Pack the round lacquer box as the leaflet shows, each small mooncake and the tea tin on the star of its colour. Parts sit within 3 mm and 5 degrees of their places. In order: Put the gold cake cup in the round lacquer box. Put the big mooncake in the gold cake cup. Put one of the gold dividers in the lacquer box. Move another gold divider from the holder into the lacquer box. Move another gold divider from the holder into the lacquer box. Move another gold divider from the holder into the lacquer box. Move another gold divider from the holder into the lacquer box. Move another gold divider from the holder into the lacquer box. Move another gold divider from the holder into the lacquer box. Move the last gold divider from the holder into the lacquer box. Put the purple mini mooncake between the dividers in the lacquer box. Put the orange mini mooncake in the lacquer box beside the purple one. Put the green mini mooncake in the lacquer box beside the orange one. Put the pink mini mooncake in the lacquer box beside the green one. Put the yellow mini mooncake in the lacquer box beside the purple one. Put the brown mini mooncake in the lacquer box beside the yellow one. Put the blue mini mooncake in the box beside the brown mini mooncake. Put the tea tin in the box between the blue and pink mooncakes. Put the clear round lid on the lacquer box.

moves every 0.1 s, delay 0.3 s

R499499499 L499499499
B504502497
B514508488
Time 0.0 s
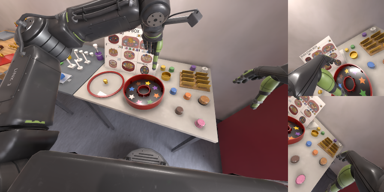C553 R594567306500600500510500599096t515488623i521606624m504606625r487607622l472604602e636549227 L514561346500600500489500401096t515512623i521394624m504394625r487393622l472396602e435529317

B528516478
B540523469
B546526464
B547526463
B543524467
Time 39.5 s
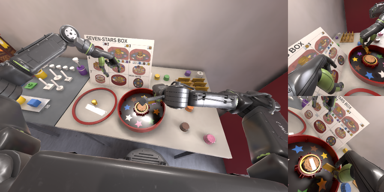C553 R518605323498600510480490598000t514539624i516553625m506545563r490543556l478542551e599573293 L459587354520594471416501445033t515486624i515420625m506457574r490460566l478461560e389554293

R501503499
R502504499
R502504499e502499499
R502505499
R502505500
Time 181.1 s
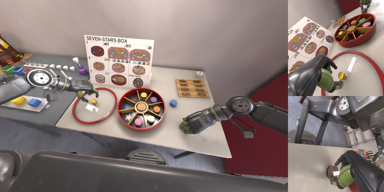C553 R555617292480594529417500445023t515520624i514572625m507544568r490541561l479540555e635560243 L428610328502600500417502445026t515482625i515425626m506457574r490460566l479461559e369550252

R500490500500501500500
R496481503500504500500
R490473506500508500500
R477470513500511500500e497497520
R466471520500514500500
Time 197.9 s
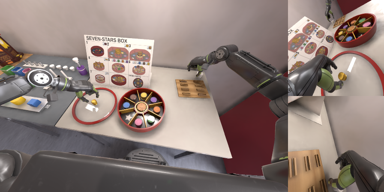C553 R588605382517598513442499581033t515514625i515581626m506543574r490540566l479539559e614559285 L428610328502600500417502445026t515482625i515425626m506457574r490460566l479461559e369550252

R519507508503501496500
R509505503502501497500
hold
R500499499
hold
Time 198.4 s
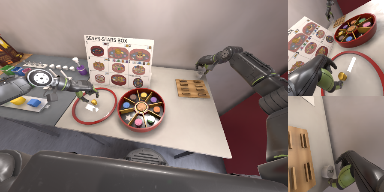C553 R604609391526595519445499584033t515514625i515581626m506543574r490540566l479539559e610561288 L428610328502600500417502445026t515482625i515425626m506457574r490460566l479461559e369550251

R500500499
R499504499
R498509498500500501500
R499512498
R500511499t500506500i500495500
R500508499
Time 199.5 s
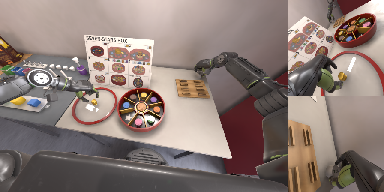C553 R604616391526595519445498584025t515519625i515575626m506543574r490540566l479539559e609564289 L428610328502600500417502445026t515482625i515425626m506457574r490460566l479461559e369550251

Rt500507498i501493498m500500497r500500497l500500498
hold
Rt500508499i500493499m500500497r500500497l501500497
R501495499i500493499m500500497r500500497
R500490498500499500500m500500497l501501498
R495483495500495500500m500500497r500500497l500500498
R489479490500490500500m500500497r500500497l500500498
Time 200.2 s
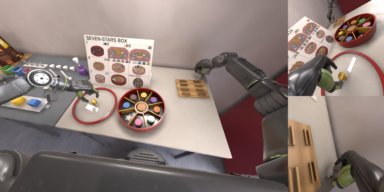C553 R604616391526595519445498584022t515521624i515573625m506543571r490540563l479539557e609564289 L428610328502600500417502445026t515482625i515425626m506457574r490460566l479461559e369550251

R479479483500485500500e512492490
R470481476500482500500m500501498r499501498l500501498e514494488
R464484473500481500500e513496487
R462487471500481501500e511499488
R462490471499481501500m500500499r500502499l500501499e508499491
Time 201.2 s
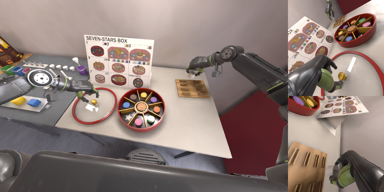C553 R578601373515594530412498547022t515521624i515573625m506544565r490542557l478541552e619560279 L428610328502600500417501445026t515482625i515425626m506457574r490460566l479461559e369550252

R462495471499481500500
R461496471500481500500e496499505
R461496471500481501500
R462496472500481501500
R462498472499481500500
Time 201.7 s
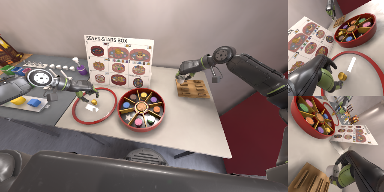C553 R557598358503594534401499513022t515521624i515573625m506544565r490542557l478542552e619561279 L428610328502600500417502445026t515482625i515425626m506457574r490460566l479461559e369550252

R462497472500481500500
R462497472500481501500
R462498472500481501500e485501515
R462498471500480500500
R462498472500481500500
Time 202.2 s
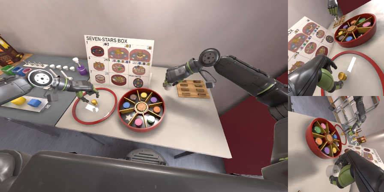C553 R535597342491594533403499476022t515521624i515573625m506544565r490542557l478542552e614562284 L428611328502600500417502445026t515482625i515425626m506457574r490460566l479461559e370550252

R462500471500481500500
R462500472500481501500
R462500472500481501500
R463501472500481500500e469501519
R463502472500480500500e467500518
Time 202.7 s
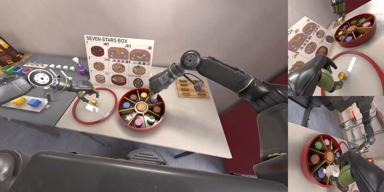C553 R513597327480594528418499443022t515521624i515573625m506544565r490542557l478542552e604564293 L428611328502600500417502445026t515482625i515425626m506457574r490460566l479461559e370550252

R463502473500481501500
R467503476500481501500
R473504479500481500500
R480505485500484500500
R487505490500488500500
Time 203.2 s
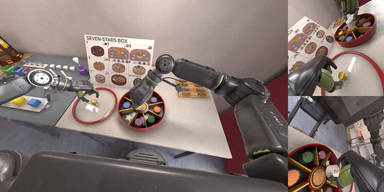C553 R492598312470593519444499417022t515521624i515573625m506544565r490542557l478542552e587565302 L428610328502600500417502445026t515482625i515425626m506457574r490460566l479461559e370550252

R495503495500494501500
hold
R501499499500500500500
hold
hold
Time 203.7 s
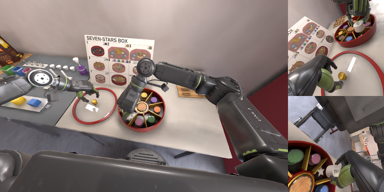C553 R482601304466593511467498406022t515521624i515573625m506544565r490542557l478542552e574568306 L429611328502600500417502445026t515482625i515425626m506457574r490460566l479461559e370550252

R502504500
R503511500501501500500
R503517499
R502519499
R501519499e499508498
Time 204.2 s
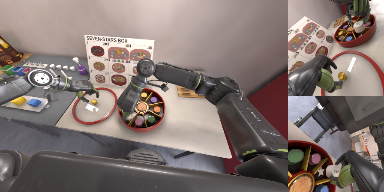C553 R482601305466593510467498406022t515521624i515573625m506544565r490542557l478542552e574568306 L429611328502600500417502445026t515482625i515425626m506457574r490460566l479461559e370550252

R500516499e499505499
R501511499
R501507499
hold
hold
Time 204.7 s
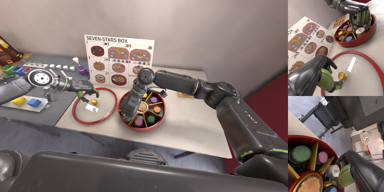C553 R482611305466593511466499406022t515521624i515573625m506544565r490542557l478542552e575572304 L429611328502600500417502445026t515482625i515425626m506457574r490460566l479461559e370550252

hold
Rt500504500i501496500 L501505498500501501500
Rt500500499i500499500 L501511498
Rt500498500i500502500 L501514498
Rt500498500i500502500 L500513499501500501500t500494500i500506500
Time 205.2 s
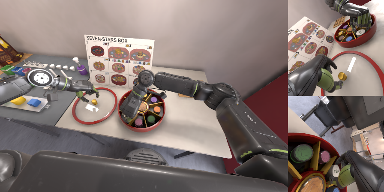C553 R482613305466593512466499406022t515521624i515573625m506544565r490542557l478542552e575573304 L429610328502600500417502445026t515482625i515425626m506457574r490460566l479461559e370550252

R501496499i500502500 L500510499
R501492499t500498500i500501500m500500501r500500501l500500501 L501506499t500494500i500507500
R501486499t500499500m500499505r500499504 Lt500494500i500507500
R502481500t500506500i500495500m500499510r500498509l501497508 Lt500494500i500507500
R508477501t500506500 Lt500499499i501507499
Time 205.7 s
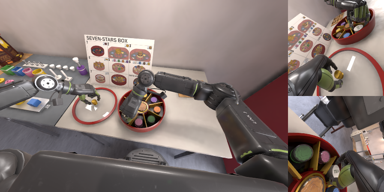C553 R482613305466593511466499406026t515519625i515575625m506544565r490542557l478542552e575573304 L429617327501600500416501446019t515478625i515430626m506457574r490460566l479461559e370551253

R518476504i500495500 Lt500495498i501506498
R532478508t501504499i501495499m500501501r500500501l500500501 Lt501488496i502512496m500500498r500500498l500500498
R544481511t501500500i500499500e534489491 Lt501480495i502516495m500500497r500500497
R551485512t501505499i501495499m500500499r500500499l500501499e538491487 Lt501480495i502517495m500500497l501500497
R552488513t501509498i501491498m500500497r500500497l501500497e535495485 Lm500500497r500500497
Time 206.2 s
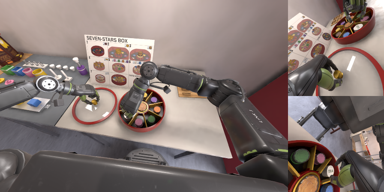C553 R486603306466593512466499406019t515523625i515571625m506543574r490540566l479539560e578569305 L429618327501600500416501446014t515475625i515436626m506457574r490460566l479461559e370551253

R552492513t500501500i500499500m500500501r499500500l501500500e533497483 Lt502482495i503518494m500500497r500500497l501499498
R552494513500500500500t499496501i499504501r500500501l500500501e532494482 Lm500500497l500500498
R552495513m500500502 Lm500500497r500500497l500500498
R552496514500500500500
R552498514499500500500 Lm500500497r500499497l500499498
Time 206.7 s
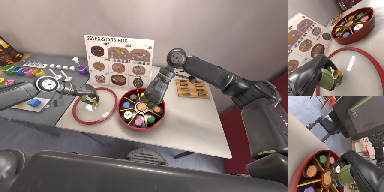C553 R512596313466593512466500406008t516530623i516564624m506543572r490540564l479539558e597565297 L428618327501600500416501446012t515473624i515436626m507457570r490460562l479460556e370551253

R552499513t500499500
R548500512500500500500e517495485 Lm500500497r500499498l500499498
R542501510e513495488
R532503508e508498492
R522504505e505499495 Lm500499499r500499499l500499499
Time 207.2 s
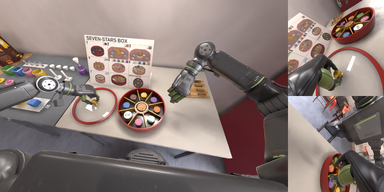C553 R540594321465593512466499406016t515525624i515569625m506543574r490540566l479539559e611564287 L428618327501600500416501446012t515473624i515436626m507456565r490459558l478460553e370551253

R511502502
hold
R500499499 Lr499498499
hold
hold
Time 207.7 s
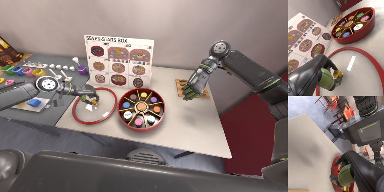C553 R555596325464593512466499406017t515524624i515569625m506543574r490540566l479539559e615562283 L428618327501600500416501446012t515473624i515436626m507456563r490458556l478458551e370551253

hold
hold
L501498498
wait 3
L500494499
L501488499
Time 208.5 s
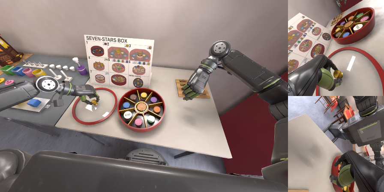C553 R555596325465593512466499406017t515524624i515569625m506543574r490540566l479539559e615562283 L428618327501600500416501446012t515473624i515436626m507455563r490457556l478458551e370551253

L503478499
L506468498
L515460496
L525456495
L536460494
L543466494
